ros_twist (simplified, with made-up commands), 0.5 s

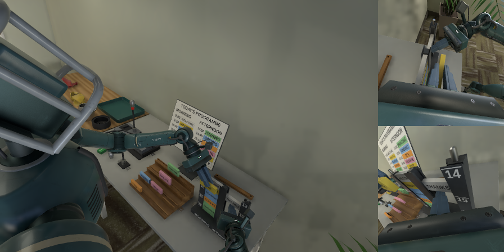R 595 -60 168, 56 76 -31, 74 -63 -21, 0. L 533 30 254, 20 -68 -70, -96 -28 1, 11. Base. Camera 135 -445 897, 44 72 -54, 87 -48 6

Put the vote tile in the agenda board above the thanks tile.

right_twist: {linear: {x: 0.000, y: 0.000, z: 0.000}, angular: {x: 0.00, y: 0.00, z: 0.00}}
right_gripper: {position: 0.001}
left_twist: {linear: {x: 0.092, y: -0.148, z: 0.060}, angular: {x: -0.01, y: 0.00, z: 0.01}}
left_gripper: {position: 0.000}
cmd_vel: {linear: {x: 0.000, y: 0.000}, angular: {z: 0.000}}
